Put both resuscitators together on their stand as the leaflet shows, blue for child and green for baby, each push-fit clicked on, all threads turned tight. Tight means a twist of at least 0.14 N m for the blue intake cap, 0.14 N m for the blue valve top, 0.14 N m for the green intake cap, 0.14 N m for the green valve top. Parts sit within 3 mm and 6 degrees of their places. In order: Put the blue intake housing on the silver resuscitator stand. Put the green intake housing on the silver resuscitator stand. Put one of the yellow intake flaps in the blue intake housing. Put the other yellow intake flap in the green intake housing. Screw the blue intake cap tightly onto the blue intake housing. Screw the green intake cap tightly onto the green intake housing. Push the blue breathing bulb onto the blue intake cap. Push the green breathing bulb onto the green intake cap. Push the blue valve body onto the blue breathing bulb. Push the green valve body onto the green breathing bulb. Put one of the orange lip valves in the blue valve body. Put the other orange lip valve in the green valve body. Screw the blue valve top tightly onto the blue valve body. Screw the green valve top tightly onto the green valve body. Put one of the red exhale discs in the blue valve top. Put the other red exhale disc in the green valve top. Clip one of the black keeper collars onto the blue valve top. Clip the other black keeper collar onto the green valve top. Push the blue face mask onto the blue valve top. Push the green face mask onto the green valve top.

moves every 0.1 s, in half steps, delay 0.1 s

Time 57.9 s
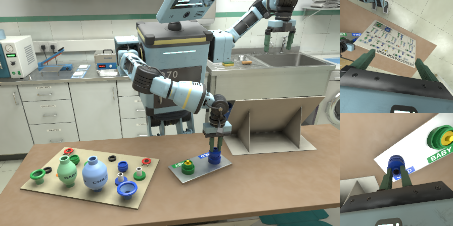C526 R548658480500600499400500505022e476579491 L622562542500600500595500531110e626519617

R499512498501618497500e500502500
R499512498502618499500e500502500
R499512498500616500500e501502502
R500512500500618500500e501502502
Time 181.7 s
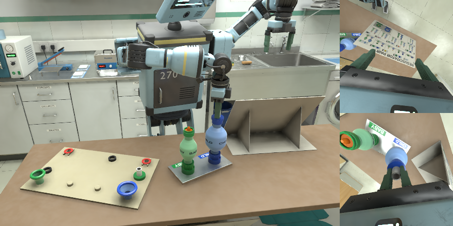C526 R548616481501600499551500586021e472556491 L622562542500600499595500531110e626519617

R500538500503618501500e502504499
R500538500503618501500e502504499
R500538500503618501500e502504499
R498538501503618501500e503502501
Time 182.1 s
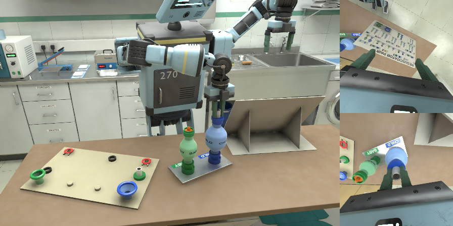C526 R548616481501600499599500516021e472553492 L622562542500600499595500531110e626519617

R498538501502618499500e500502500
R499538498502618499500e501500502
R503502496500476500500e499504498
hold
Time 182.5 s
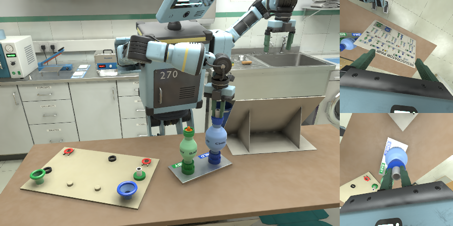C526 R548616481500600499593499463021e473551493 L622562542500600499595500531110e626519617

hold
R499502498500488500500 L500498500
hold
R500502500500500500516
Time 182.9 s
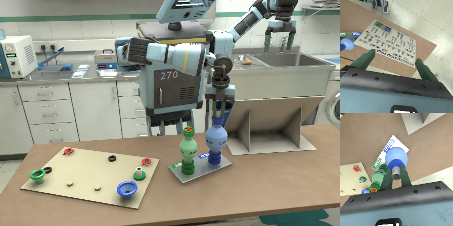C526 R548616480500600499599500485021e473552492 L622562541500600499595500531110e626519617

R500500500500500500500
R500496500
hold
hold
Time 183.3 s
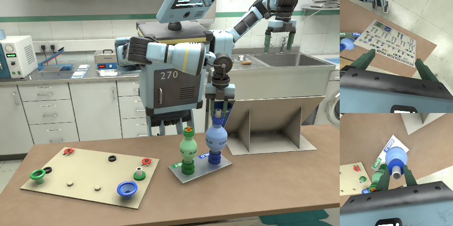C526 R548615480500600499599499485037e472551493 L622562541500600499595500531110e626519617

hold
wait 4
R500504500
hold
hold
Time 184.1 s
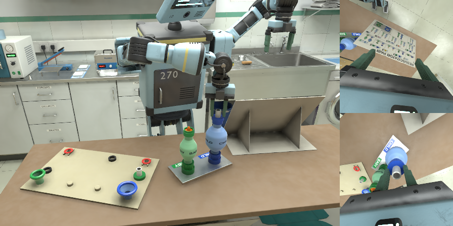C526 R548615480500600499599500485037e472551493 L622562541500600499595500531110e626519617

R500500500
R500482500
R497460499500498500500
R488444495500492500500
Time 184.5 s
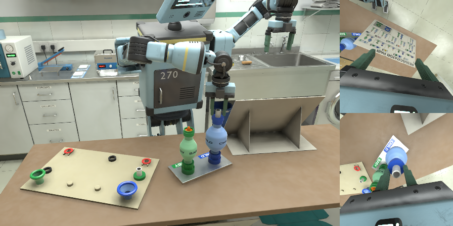C526 R548612480500600499599499485037e472551493 L622562541500600499595500531110e626519617

R475444490500482500500
R446466482500462500500e447484489
R418490474500442500500e420494480
R398516466501428502500e402512475
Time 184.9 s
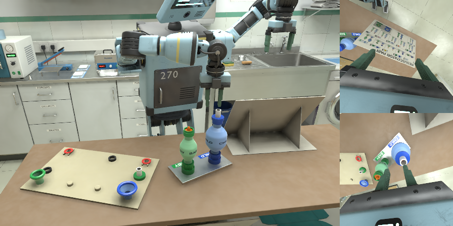C526 R537603477501600498599499512037e461546491 L622562541500600499595500531110e626519617

R391534466503424501500e396526476
R391548466503422501500e397536483
R393554466501422502500e401538490
R398558466500424500500e406538496 L500500500
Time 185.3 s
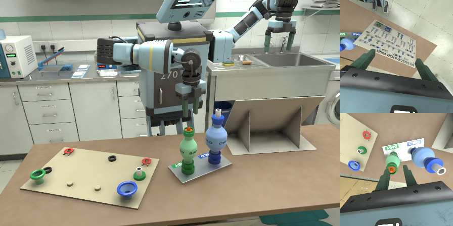C526 R514612470501600499577500564037e438552487 L622562541500600499595500531110e626519617

R399566468501426502500e411544500
R401564467498428501500e417542508
R401568469498430501500e420540514
R405574472500432500500e429540516
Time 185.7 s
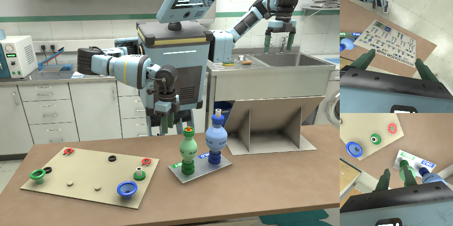C526 R492626463501600499533500594037e420562489 L622562541500600499595500531110e626519617

R408580473501434502500e437542516
R416580471500438500500e446540518
R425586475500444500500e457538517
R442582482498456501500
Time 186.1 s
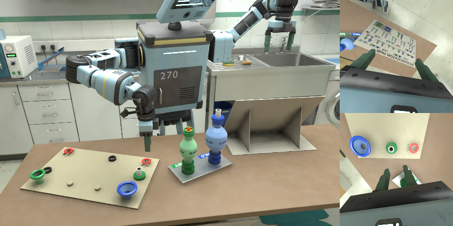C526 R473644458501600500488500599037e408570493 L622562541500600499595500531110e626519617

R461574489498470501500
R476560492500482500500
R488542495500492500500
R497524499
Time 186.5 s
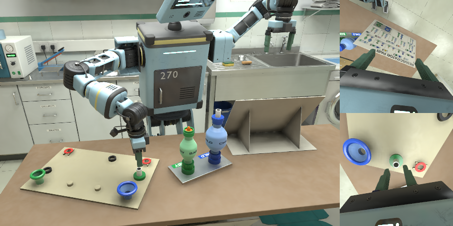C526 R467657456500600500472500596037e405576494 L622562541500600499595500531110e626519617

R500512500
hold
R500502500
hold
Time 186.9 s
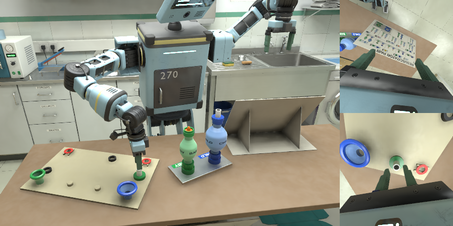C526 R467658456500600500472500596037e406577494 L622562541500600499595500531110e626519617

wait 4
R502498499
hold
R500498500
hold
